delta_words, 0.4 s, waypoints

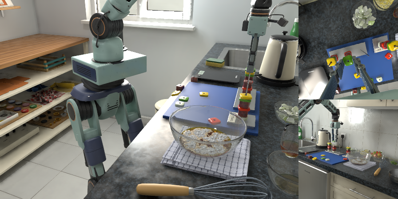R 389 284 955, 0 100 0, -38 0 -93, 34. Base. Camera 442, 0 41 91, 100 0 0

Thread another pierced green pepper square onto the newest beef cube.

R down 42 tipaway 0 close 2
